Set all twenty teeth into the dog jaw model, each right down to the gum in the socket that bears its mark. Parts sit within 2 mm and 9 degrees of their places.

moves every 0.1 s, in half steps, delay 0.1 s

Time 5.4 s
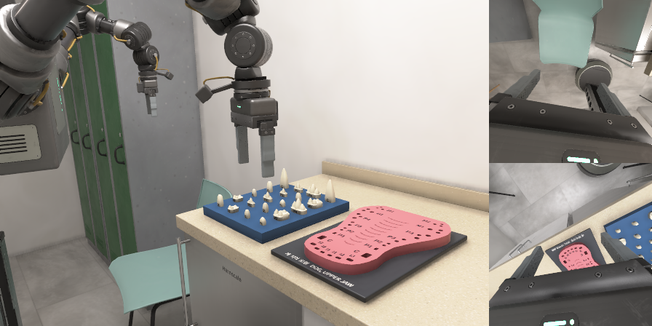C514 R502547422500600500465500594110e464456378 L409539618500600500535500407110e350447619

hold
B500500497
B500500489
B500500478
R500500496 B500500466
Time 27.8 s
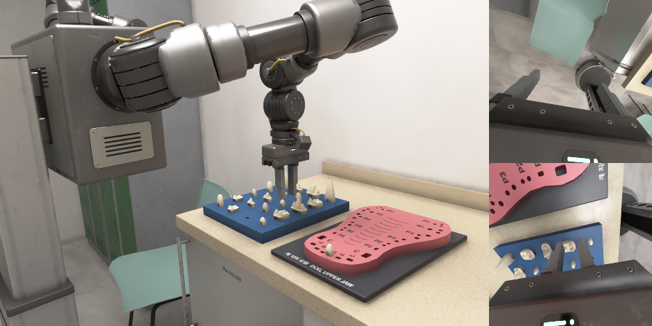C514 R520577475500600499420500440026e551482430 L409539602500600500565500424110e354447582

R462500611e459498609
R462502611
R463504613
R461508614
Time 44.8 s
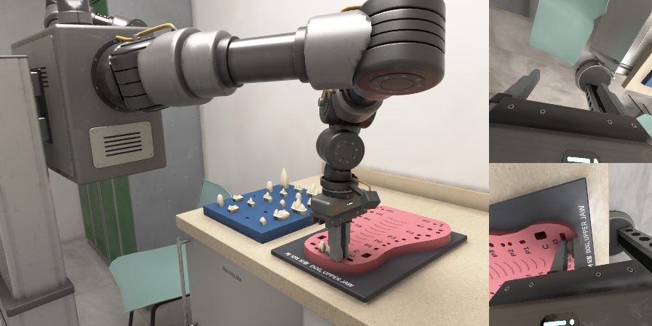C514 R541594421500600500420500440012e545497367 L409539602500600500565500424110e354447583

hold
hold
hold
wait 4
R500488500
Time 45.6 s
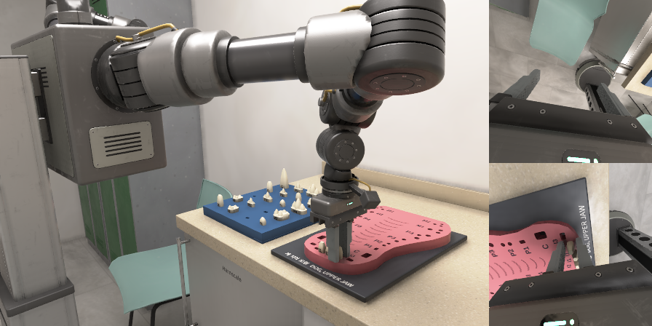C514 R541594421500600500420500440022e545497367 L409539602500600500565500424110e354447583

R500474500
R500458500
R498450505
R496450528
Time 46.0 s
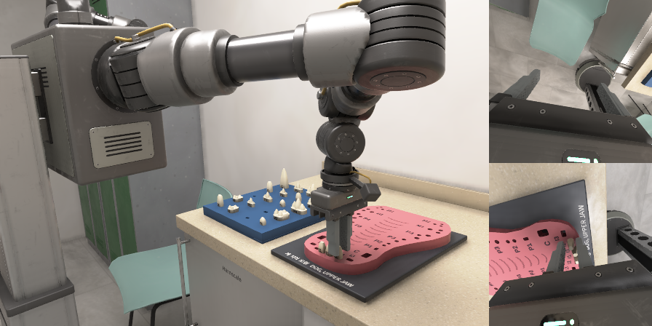C514 R541589421500600500420500440022e545496366 L410539602500600500565500424110e354447583

R496456556
R495464585e535458587
R493470601e535456609
R491476608e530462618
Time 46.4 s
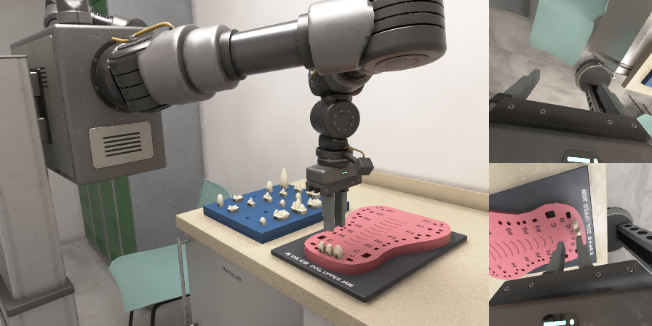C514 R540580431500600500420500440022e548490375 L409539601500600500565500424110e354447582

R490478611500500500505e524470618
R492480610e516472615
R492484610
R492488610
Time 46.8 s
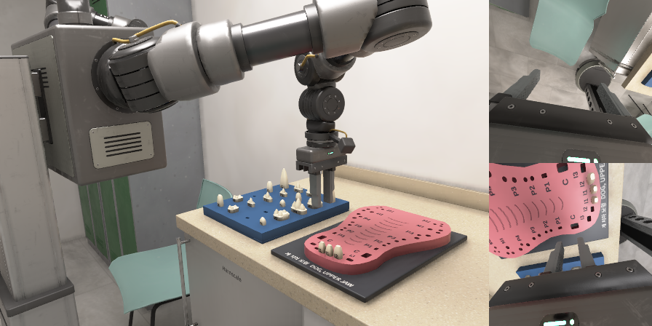C514 R539575453501600500420500440027e553483399 L409539602500600500565500424110e354447582

R492488610
R493488612
R490492611
R490496611e479494604
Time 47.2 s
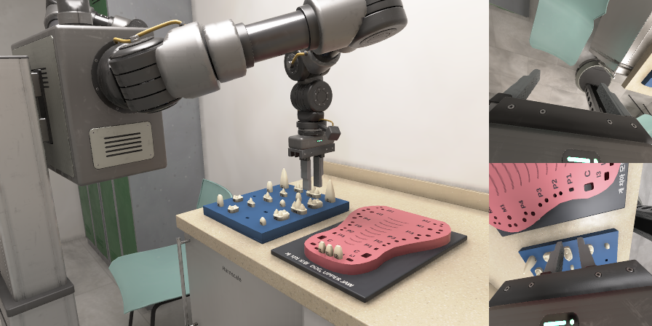C514 R537573475500600499420500440027e552480421 L409539602500600500565500424110e354447582

R491498608e475498600
R493500607e471502595
R492506603e467508592
R494512587
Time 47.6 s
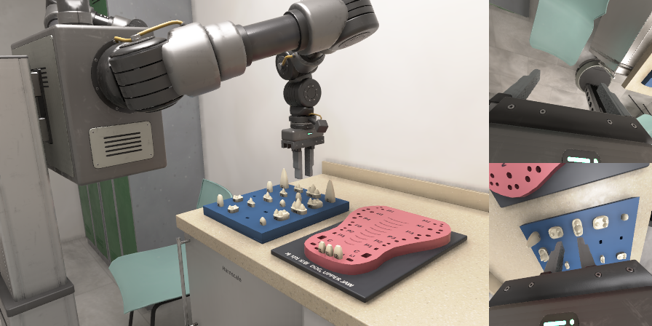C514 R535572497500600499420500440027e547480442 L409539602500600500565500424110e354447582

R495516571
R498520546
R499524529
R500516511
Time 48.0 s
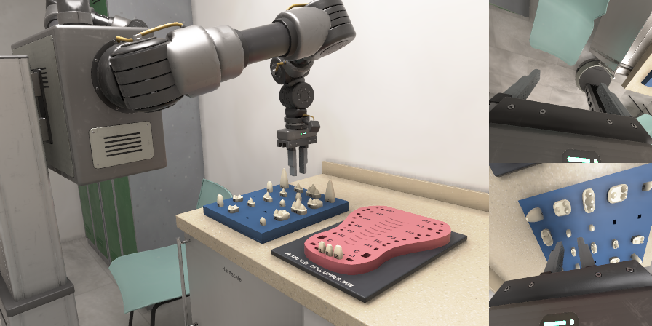C514 R533576512500600499420500440027e541483456 L409539602500600500565500424110e354447582

hold
R500500500
hold
hold
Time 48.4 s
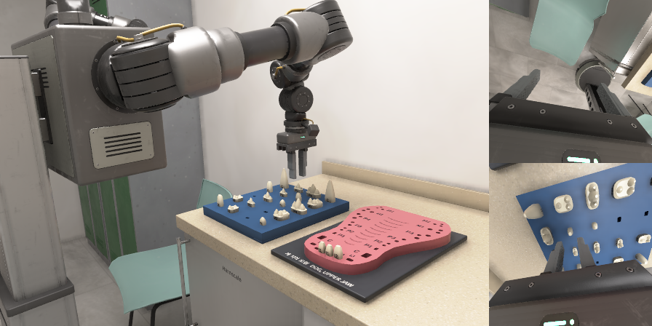C514 R533578514500600500420500440027e541485458 L409539602500600500565500424110e354447582

R500522500
R500546500
R500560500
R502560499
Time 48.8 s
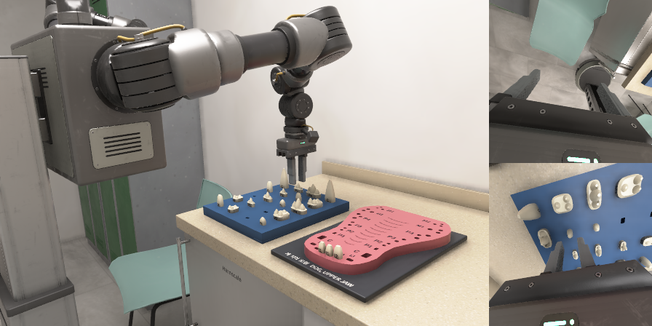C514 R533583514500600500420500440027e541488458 L409539602500600500565500424110e354447582

R500554500
R500546500
R498532501
R500520500
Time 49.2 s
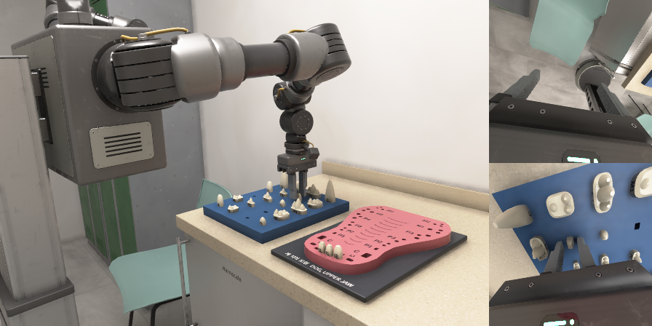C514 R533594514500600500420500440027e541497460 L409539602500600500565500424110e354447582

hold
hold
hold
R500500500500500500473
hold
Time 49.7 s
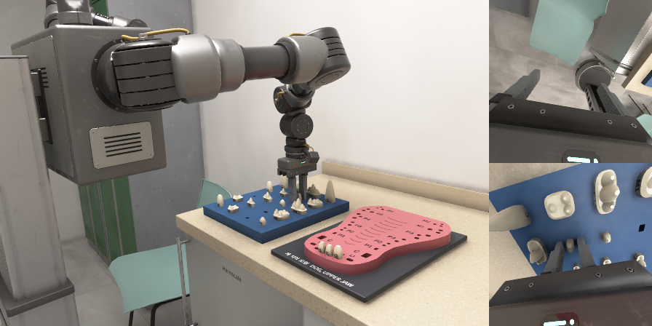C514 R534596514500600500420500440027e541498460 L409539602500600500565500424110e354447582

hold
hold
hold
hold
R499490498e498486501
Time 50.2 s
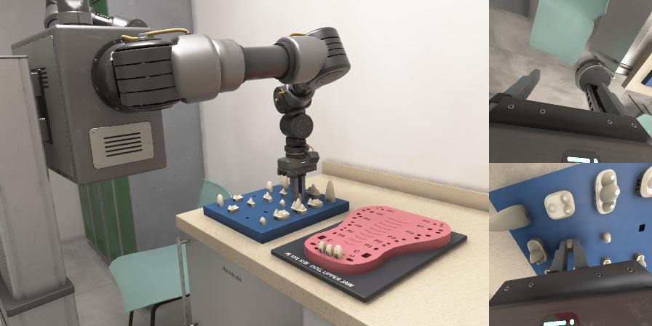C514 R534596514500600500420500440012e541498460 L409539602500600500565500424110e354447582

R499478498
R500464500
R499452498
R498444486
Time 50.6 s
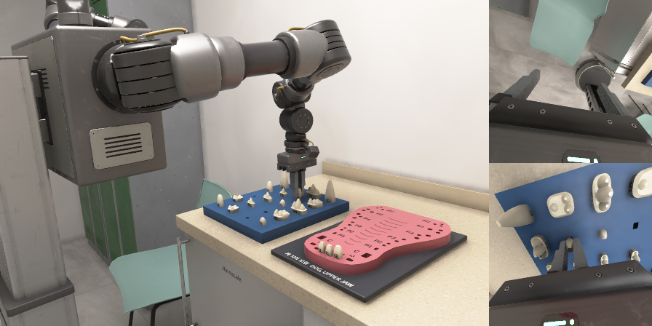C514 R534591514501600500420500440012e541494460 L409539602500600500565500424110e354447582

R499442468
R500448439
R498456414
R498470399e534470410
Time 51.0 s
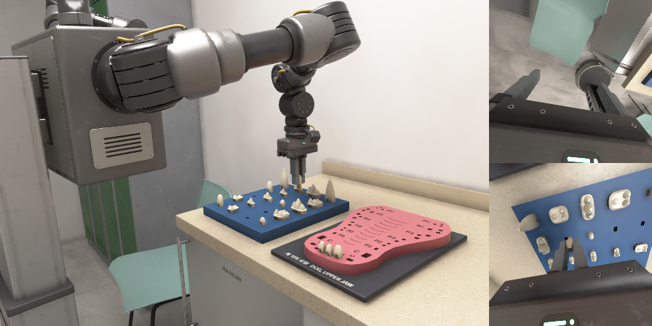C514 R533580505501600500420501440012e544486453 L409539602500600500565500424110e354447582

R498478392e530476407
R498488392e527484404
R496494393
R497498395
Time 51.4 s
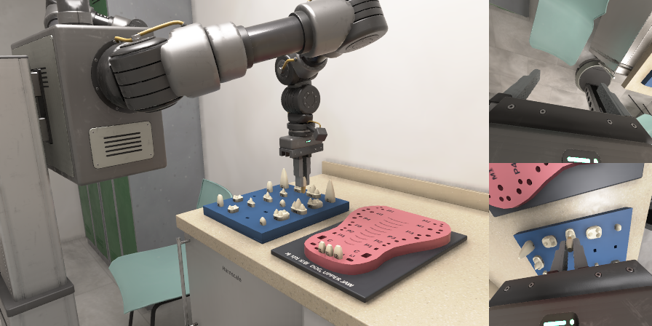C514 R533576484501600500420501440012e550482434 L409539602500600500565500424110e354447582

R498502392
R497506390
R497508395
R498512397e500510398
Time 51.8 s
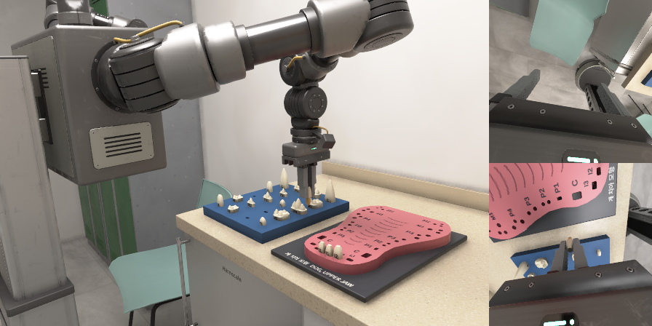C514 R533576463501600500420501440012e553482414 L409539602500600500565500424110e354447582

R498518397e495516400
R495524402e492524399
R498526412e489528407
R499530431e488528431
